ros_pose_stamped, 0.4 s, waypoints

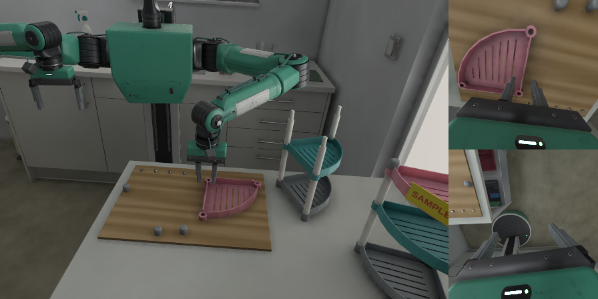R 434 -252 235, 0 0 -100, 0 -100 0, 110. L 612 203 77, 1 0 -100, -14 -99 0, 34. Base. Camera 1355 165 631, -85 10 -52, 9 99 5
right_pose: {position: {x: 0.4337, y: -0.2516, z: 0.2350}, orientation: {x: -1.000, y: 0.000, z: 0.001, w: 0.000}}
right_gripper: {position: 0.1100}
left_pose: {position: {x: 0.6117, y: 0.2028, z: 0.0765}, orientation: {x: 0.998, y: -0.069, z: 0.003, w: 0.001}}
left_gripper: {position: 0.0339}
base: {forward: 0.0000, left: 0.0000, turn_left: 0.000}

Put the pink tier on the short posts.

right_pose: {position: {x: 0.4337, y: -0.2516, z: 0.2346}, orientation: {x: -1.000, y: 0.000, z: 0.001, w: 0.000}}
left_pose: {position: {x: 0.6118, y: 0.2031, z: 0.0285}, orientation: {x: 0.998, y: -0.064, z: 0.003, w: 0.001}}
base: {forward: 0.0001, left: 0.0000, turn_left: 0.000}
